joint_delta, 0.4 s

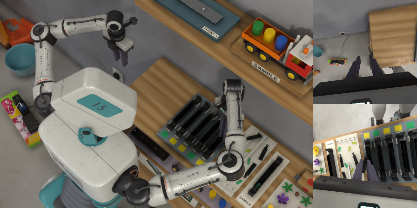R joints 104 35 -101 78 104 -106 -121, 487 -257 86, -22 -16 -96, 27 94 -22, 15. L joints 101 56 -82 104 100 -105 -129, 438 281 132, 0 0 -100, 3 -100 0, 35. Torso joints 246. Base. Camera -254 -656 1734, 35 37 -86, 70 -71 -2

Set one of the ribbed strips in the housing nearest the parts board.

R486467515476492488296495 B500500500
